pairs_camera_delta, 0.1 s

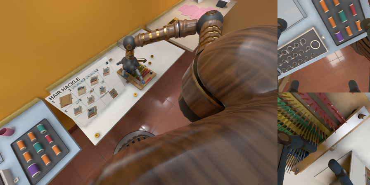R -72 -152 877, -6 52 85, -65 63 -43, 39, tips 0 -31 164, 146 0 158, 0 28 163, -146 0 158. L -726 294 328, 0 48 88, 44 -79 43, 195, tips 0 110 179, 110 0 179, 0 -110 179, -110 0 179. Base. Camera 766, 0 -48 -88

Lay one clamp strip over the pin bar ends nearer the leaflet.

R: position x=-9 y=-28 z=-28 rotation rx=+0.0 ry=+1.5 rz=+2.6 grip=-1 thumb thumb_x=+0 thumb_y=+1 thumb_z=-1 index index_x=-1 index_y=+0 index_z=+1 middle middle_x=+0 middle_y=+0 middle_z=+0 ring ring_x=+0 ring_y=+0 ring_z=+1 | L: position x=+0 y=+0 z=+0 | base forward=+0 left=+0 turn_left=+0.0
